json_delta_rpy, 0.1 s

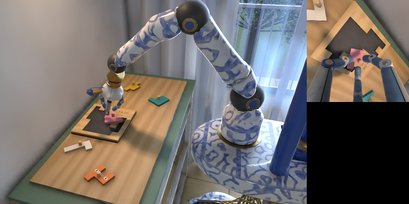R 595 -15 100, 31 -12 -94, 14 -97 17, 28, tips 0 -22 146, 19 11 147, -19 11 147. Base. Camera 162 789 729, 23 -80 -56, -96 -27 -2

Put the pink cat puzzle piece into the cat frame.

{"arm": {"position": {"x": 0.4, "y": -8.1, "z": -0.9}, "rotation": {"roll": 0.3, "pitch": -0.2, "yaw": 4.3}}}
